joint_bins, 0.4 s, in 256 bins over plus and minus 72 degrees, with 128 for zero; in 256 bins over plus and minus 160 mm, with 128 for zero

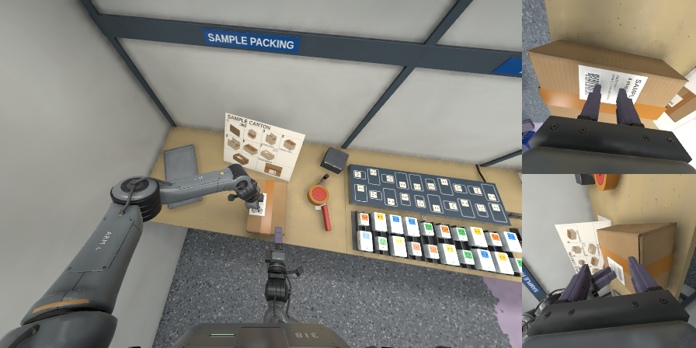R joints -24 14 -64 99 70 -6 -83, 269 -71 978, 90 -9 -43, -42 5 -90, 67. L joints 62 16 -103 78 -54 -15 51, 419 18 928, -2 -19 -98, 99 -11 0, 30. Torso joints 656. Base. Head 0 67. Camera 218 0 1765, 39 0 -92, 0 -100 0

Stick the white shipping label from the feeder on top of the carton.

119 156 134 152 127 123 134 255 126 129 125 131 132 125 129 81 128 128 128 128 128 128
